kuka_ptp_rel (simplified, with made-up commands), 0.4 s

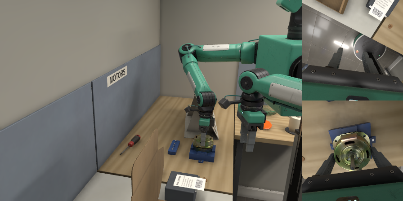R joints 86 26 -119 123 -111 66 118, 388 -78 929, 0 0 -100, -28 -96 0, 90. L joints 89 88 -84 141 -87 93 -128, 346 370 1138, 0 0 -100, 0 -100 0, 51. Torso joints 767. Base. Camera 660 1187 1563, -1 -95 -32, -100 1 0

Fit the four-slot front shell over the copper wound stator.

R: PTP_REL {A1 -0.85, A2 -0.21, A3 -0.29, A4 -0.72, A5 -0.78, A6 -0.30, A7 -0.07}
R: GRIP(80.3)
L: PTP_REL {A1 -0.02, A2 -0.02, A3 -0.02, A4 -0.06, A5 -0.01, A6 -0.01, A7 -0.04}
